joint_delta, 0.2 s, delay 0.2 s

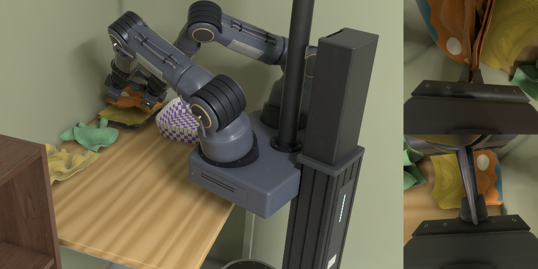R joints -58 83 -51 94 -52 3 67, 592 -47 88, 66 -21 -72, 29 -81 51, 7. L joints -7 73 10 66 -82 15 -76, 718 -2 88, 62 -24 -75, -29 81 -51, 7. Torso joints 553. Base. Camera -640 1093 866, 57 -67 -48, -75 -66 3

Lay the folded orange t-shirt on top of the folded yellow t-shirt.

R520486518503509462503497 L497512509486524558446499 B500500500
